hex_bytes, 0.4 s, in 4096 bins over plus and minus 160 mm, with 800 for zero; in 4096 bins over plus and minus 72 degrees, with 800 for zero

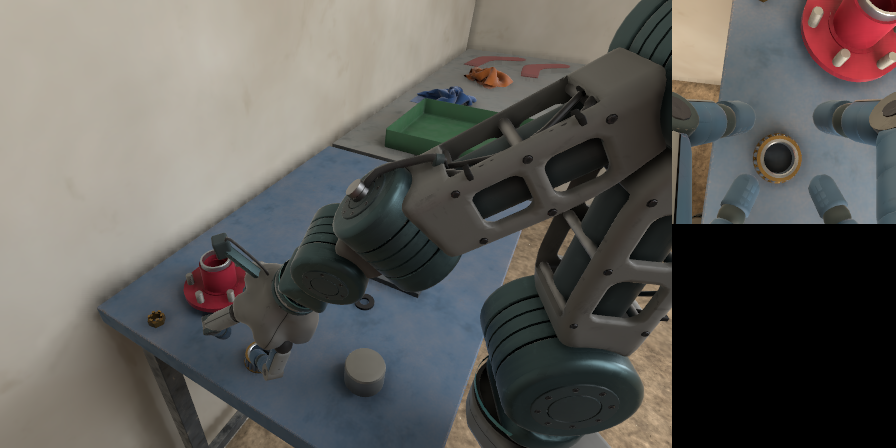R -109 452 369, -44 83 35, 87 28 42, 61, tips 0 -40 157, 40 0 157, 0 40 157, -40 0 158. Base. Camera 534, 1 59 81, 100 -2 0

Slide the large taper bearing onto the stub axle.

79C85F8D872E6897F69DD800800800800800800800800800800800800800800800
